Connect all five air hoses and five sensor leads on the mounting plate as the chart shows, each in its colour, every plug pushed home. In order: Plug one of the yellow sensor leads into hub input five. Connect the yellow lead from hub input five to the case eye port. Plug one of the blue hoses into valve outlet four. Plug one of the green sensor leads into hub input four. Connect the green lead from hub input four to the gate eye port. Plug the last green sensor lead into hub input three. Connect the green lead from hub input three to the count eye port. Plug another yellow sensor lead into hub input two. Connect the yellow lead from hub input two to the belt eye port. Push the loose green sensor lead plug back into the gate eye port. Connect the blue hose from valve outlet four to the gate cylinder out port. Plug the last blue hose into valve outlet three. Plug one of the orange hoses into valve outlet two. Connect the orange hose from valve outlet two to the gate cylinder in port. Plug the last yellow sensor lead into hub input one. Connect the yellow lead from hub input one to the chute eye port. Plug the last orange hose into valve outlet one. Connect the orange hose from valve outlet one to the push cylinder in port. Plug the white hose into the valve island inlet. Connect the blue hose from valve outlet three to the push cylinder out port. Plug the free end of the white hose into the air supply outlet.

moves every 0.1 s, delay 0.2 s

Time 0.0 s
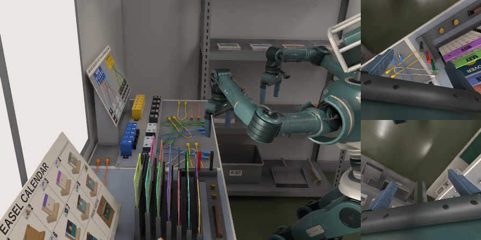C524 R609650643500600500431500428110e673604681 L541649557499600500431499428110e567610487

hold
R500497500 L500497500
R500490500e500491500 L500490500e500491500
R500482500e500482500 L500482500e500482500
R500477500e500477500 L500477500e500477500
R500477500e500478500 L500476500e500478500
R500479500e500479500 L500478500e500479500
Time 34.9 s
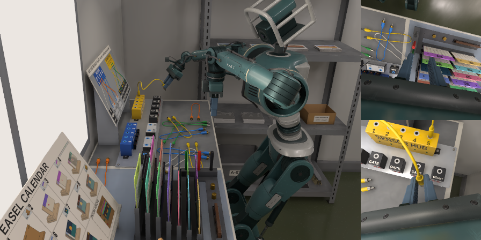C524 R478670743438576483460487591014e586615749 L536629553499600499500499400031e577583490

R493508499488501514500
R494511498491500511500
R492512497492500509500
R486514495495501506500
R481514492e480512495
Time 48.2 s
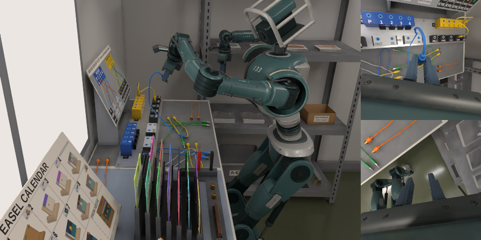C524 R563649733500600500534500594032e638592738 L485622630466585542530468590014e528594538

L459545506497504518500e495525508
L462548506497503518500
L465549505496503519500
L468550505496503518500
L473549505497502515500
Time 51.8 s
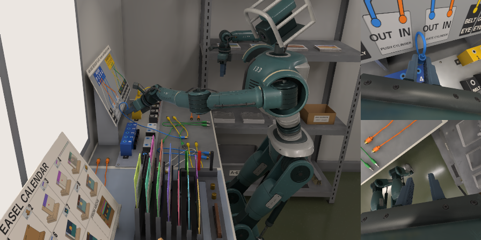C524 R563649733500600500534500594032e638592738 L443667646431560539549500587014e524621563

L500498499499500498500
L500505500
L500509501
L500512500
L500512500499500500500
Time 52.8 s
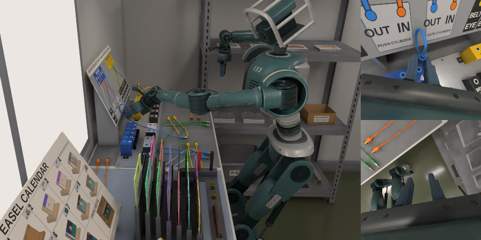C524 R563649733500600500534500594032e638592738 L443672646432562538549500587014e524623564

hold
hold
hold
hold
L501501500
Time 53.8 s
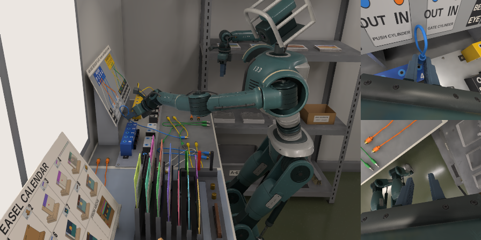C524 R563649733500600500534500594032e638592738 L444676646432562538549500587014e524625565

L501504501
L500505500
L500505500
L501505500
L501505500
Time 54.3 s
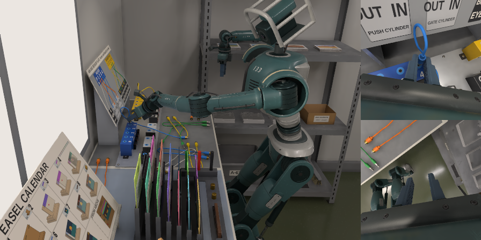C524 R563649733500600500534500594032e638592738 L444678646432562538549500587014e525626565

L500506500
L500507500
L501507500
L501509500
L501509500
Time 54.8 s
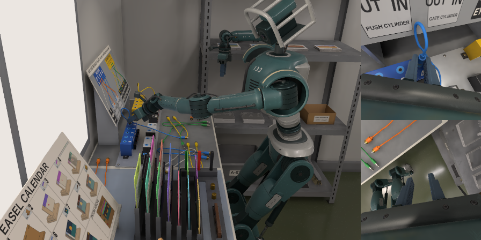C524 R564649733500600500534500594032e638592738 L444680646431562538549500587014e525628565

L501511500
L501512500
L502514500
L502514500
L502514500
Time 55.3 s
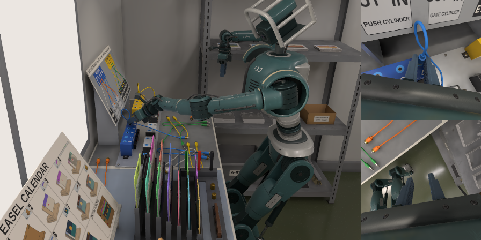C524 R564649733500600500534500594032e638592738 L444682646431561539549500587014e525629565

L502517500
L502518500
hold
hold
hold
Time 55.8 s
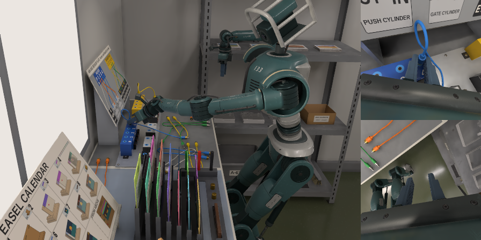C524 R564649733500600500534500594032e638592738 L445682646430560539549500587014e525630565

hold
hold
hold
hold
hold
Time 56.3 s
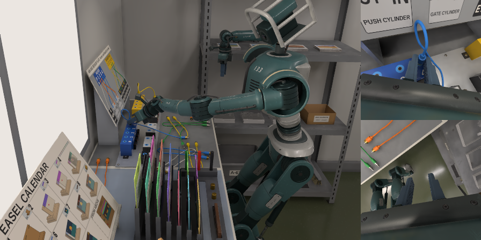C524 R564649733500600500534500594032e638592738 L445682646430560539549500587014e525630565

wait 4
L501509500
L500502500
L500500500
L501500500499500499513
hold
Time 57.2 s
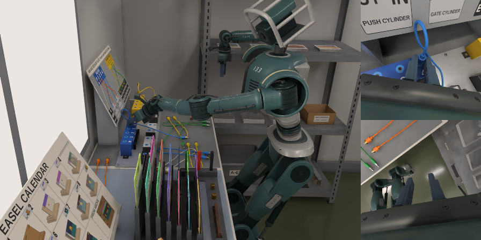C524 R563649733500600500534500594032e638592738 L444682646432562539549500587014e525629565

L500499500
hold
hold
hold
L502499500
L508497499
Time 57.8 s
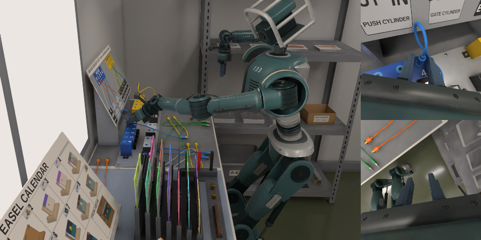C524 R563649733500600500534500594032e638592738 L444681646432562538549500587027e525628565

L517494497e498493484
L530489495
L542484494500500498500
L549482493500498493500
L552483494500496486505
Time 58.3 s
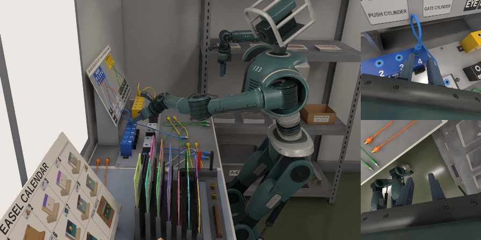C524 R563649733500600500534500594032e638591738 L452678645432562538549501587027e524626559

L553489496499495478500
L552494498498493473500
L550501500497492470500
L548506502495491469500
L548512502494490468500
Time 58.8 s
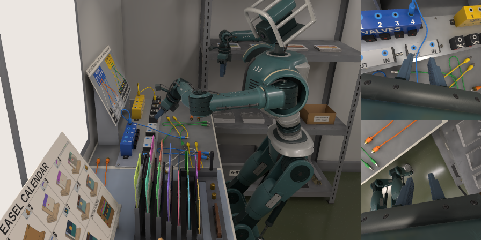C524 R563649733500600500534500594032e638591738 L482671642454583532539487591032e524619550

L546516501493489469500
L541519500491488470500
L535520500489488471500
L524519500488489473500
L514518499488490476500
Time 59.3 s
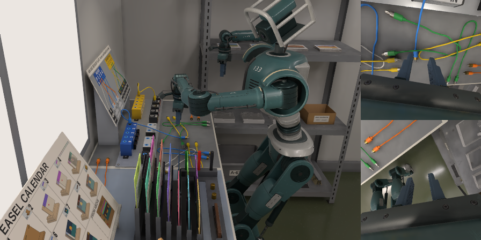C524 R563649733500600500534500594032e638591738 L506679642503599514510485598032e524622559

L506517498492494484500
L502516499496497492500
L501510499
hold
hold
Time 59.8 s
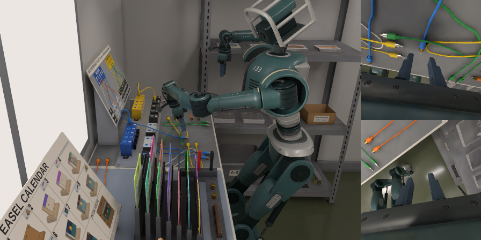C524 R563649733500600500534500594032e638591738 L512688641533594502496500600032e526629572

hold
L501494496499498502500e497493493
L502487490499497504500e495489483
L505476480499496504500e494485470
L509466471499496504500
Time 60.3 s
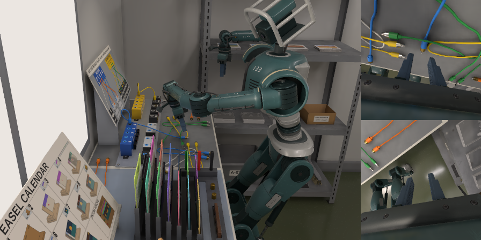C524 R563649733500600500534500594032e638591738 L512686640531595501494501600032e526628571

L511458466499497504500
L512455464499497503500
L512454462498496503500
L513455460498497503500
Re499500500 L513456460499497503500e508476461
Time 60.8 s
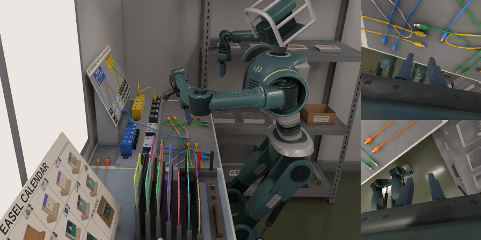C524 R563649733500600500534500594032e638591738 L517666623523597502487501599032e524618551

L513456458499496503500e512471460
L514458457499496503500e517465459
L514460456499496503500e521470459
L514462455499496503500e525475459
L514464454499496504500e530473461
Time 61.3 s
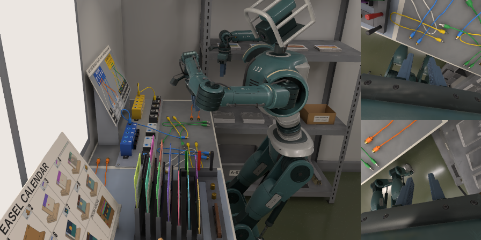C524 R563649733500600500534500594032e638591738 L524643600515599501480502598032e529603528

L514465456499495505500e533477461
L513470461499494505500e532482468
L507481475499494506500e526482479
L502491488499494507500
L500497496499496504500
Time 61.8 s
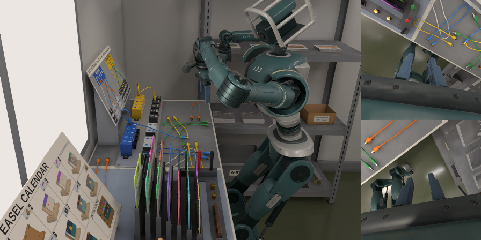C524 R563649733500600500534500594032e638591738 L530625578505600501470501595032e546591508

L499499499
hold
hold
Re500504501
Re500514504
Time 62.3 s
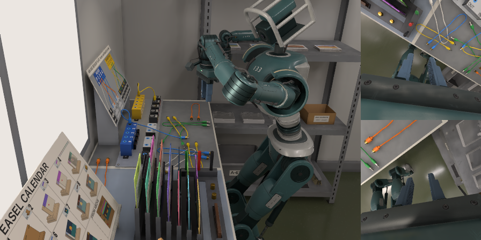C524 R563649733500600500534500594032e638591738 L530624576500600500466500594032e550588505

Re500521506
Re499522506
Re497524506
R501500500e497524505
Re497523504
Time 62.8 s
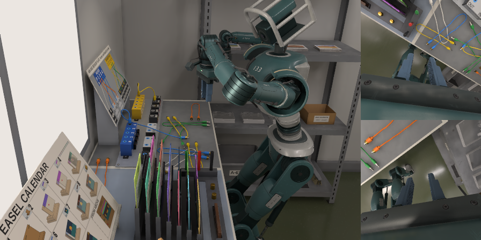C524 R563649733500600500534500594032e638599740 L530624576500600500466500594032e550588505

Re495524505
Re493523503
Re495519503
hold
hold
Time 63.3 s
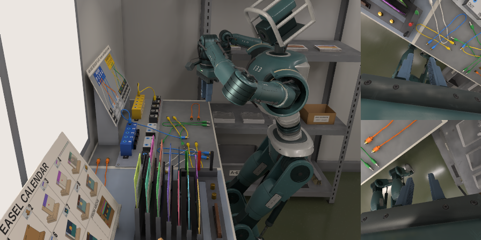C524 R563649733500600500533500594032e636612742 L530624576500600500466500594032e550587505

R500500500
hold
hold
R498502495500498497500e494494504
R495505488500495494500e485491507
R488509475501492493500
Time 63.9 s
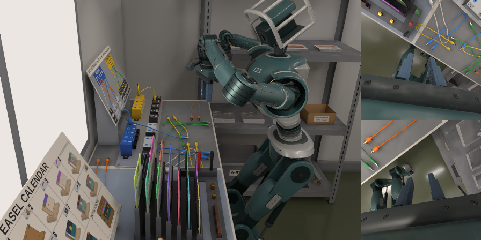C524 R563649733500600500533500594032e635614742 L530624576500600500466500594032e550588505

R482514463501492492500
R478518455500492492500
R476520451500492492500
R476522450499492492500
R476524451499493493500
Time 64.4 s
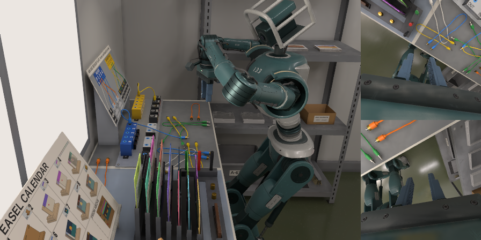C524 R557655718513599502521495598032e616611749 L530624576500600500466500594032e550588505

R477527452499493493500
R478529454499493493500
R478531455498493492500e436514479
R480533456497492491500e441517473
R485532465497489489500e452518473
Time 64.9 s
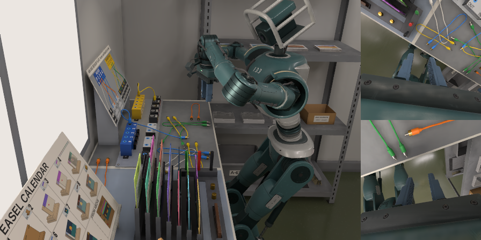C524 R545668692527596505506494600032e577616747 L530624576500600500466500594032e550588505

R491532475496488487500e464519475
R495527488497491491500
R499520496498495496500
R500511500499498499500
hold
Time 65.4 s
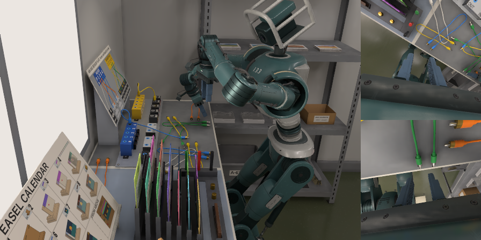C524 R538685675546589507487499599032e554626734 L530624576500600500466500594032e550588505

hold
hold
R501502501500503500500
R502506501500506500500
R503512501500508500500
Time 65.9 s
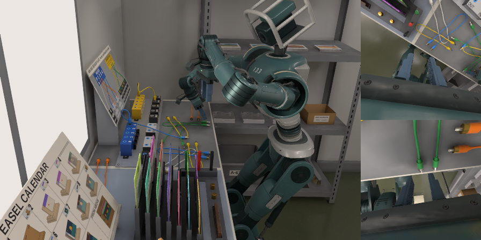C524 R538688675546588507486500599032e553627733 L530624576500600500466500594032e550588505

R503518502500509500500
R502521501500507500500
R501521500500504500500
R501517500500502500500
R500511500
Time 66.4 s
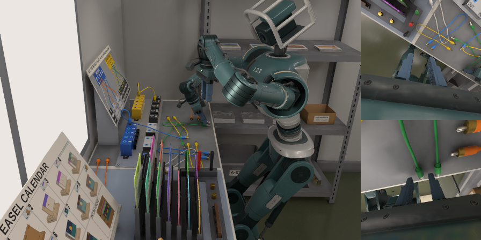C524 R539696676547588500499500600032e556629735 L530624576500600500466500594032e550589505

R499505500
hold
R500501500
R500501500500500500475
hold
hold
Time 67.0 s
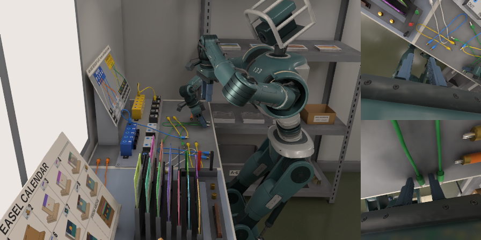C524 R539700676547588500500500600032e556631734 L530624576500600500466500594032e550588505

hold
hold
hold
hold
hold
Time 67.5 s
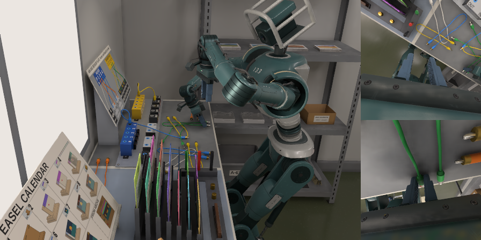C524 R539700676547588500500500600014e556631734 L530624576500600500466500594032e550589505

hold
R501492501
R501482501
R500467500
R499455500500500501500
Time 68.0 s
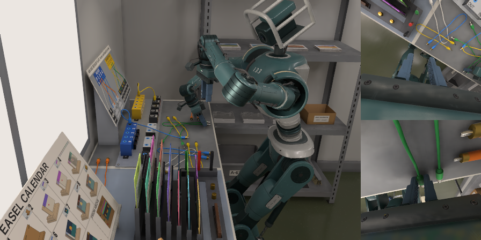C524 R539698676547588500500500600014e556631734 L530624576500600500466500594032e550589505

R497449499497499507500
R495447499494497513500
R489447499492496518500
R485448498491495521500
R482449498492495522500
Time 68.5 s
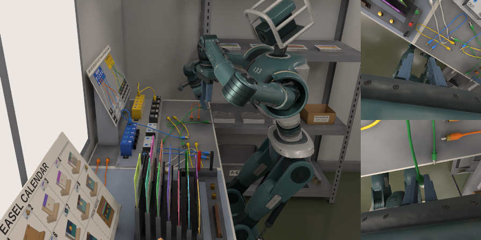C524 R537673676534594495497506600014e561622739 L530624576500600500466500594032e550589505

R479447498492495522500e514481508
R478447498493495522500e513482506
R479448498494496522500
R479447498494496523500
R478447498495495524500
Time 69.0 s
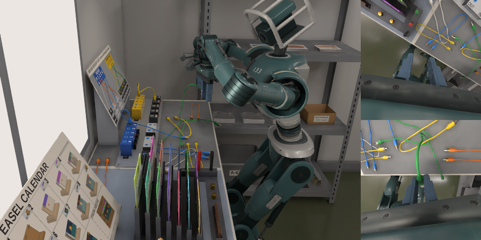C524 R527644675494598482483517597014e569612744 L530624576500600500466500594032e550588505

R478446498496495524500
R479446498496496524500
R481446499497496526500
R485446500498496527500
R489446499498497528500e511493503
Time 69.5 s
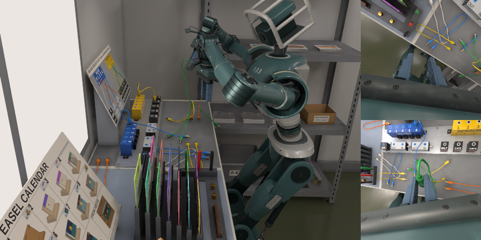C524 R515615673454584472468514594014e572606745 L530624576500600500466500594032e550589505

R492446499499498528500e511493503
R496447500499499521500
R498451500499499513500
R498463500500499507500
R500476499
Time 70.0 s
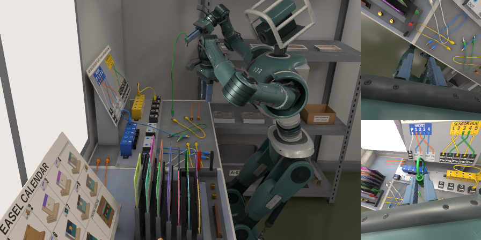C524 R510586673423555467460499592014e575602746 L531624576500600500466500594032e550589505

R500488500
hold
R500500500
hold
hold
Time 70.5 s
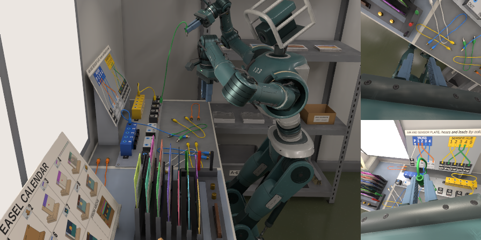C524 R510576673421552467460497591014e571599743 L530624576500600500466500594032e550589505

hold
hold
hold
hold
hold
